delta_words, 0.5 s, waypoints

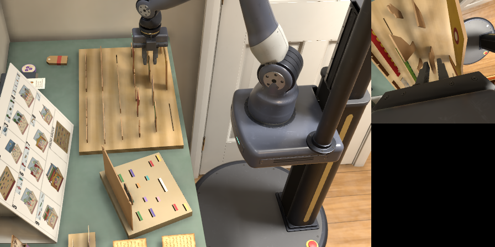R -49 1173 1340, 0 100 0, 99 0 13, 22. Base. Camera 1283, 4 74 67, 100 -6 0

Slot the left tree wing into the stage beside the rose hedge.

R right 1 down 1 tipaway 0 close 20 B500500500
